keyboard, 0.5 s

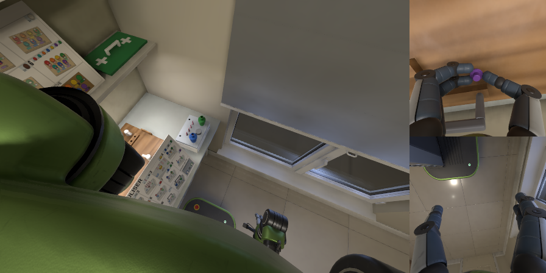R 252 921 -48, 5 99 10, 42 -11 90, 126, tips 0 -75 146, 12 74 147, -12 74 147. L -622 960 292, 0 100 1, -69 1 -72, 14, tips 0 16 128, 12 -15 130, -12 -15 130. Base. Head 25 62. Camera 991, 0 88 47, 100 0 0

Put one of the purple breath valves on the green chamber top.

L> d97 r22 w82 k2 q17 l3 x3
